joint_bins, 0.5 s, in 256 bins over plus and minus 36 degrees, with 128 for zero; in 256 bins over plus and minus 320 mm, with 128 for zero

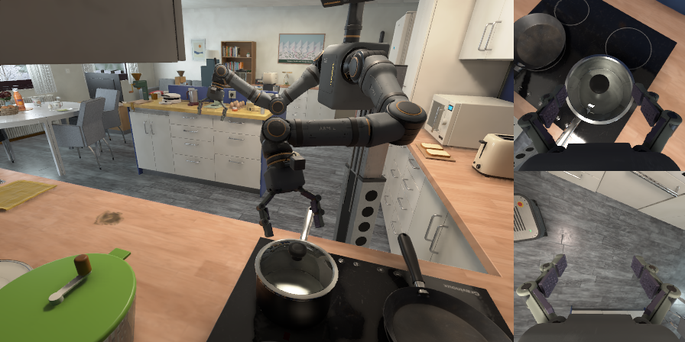R joints 41 8 82 19 -108 102, 632 -222 1141, 25 19 -95, 96 -16 22, 106. L joints -2 66 90 27 -97 -79, 388 657 1088, -15 62 -77, 97 23 0, 106. Torso joints 886. Camera 519 1104 1428, -9 -91 -40, -100 9 3

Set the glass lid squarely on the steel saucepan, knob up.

128 128 128 128 128 128 255 134 138 141 139 112 131 255 128
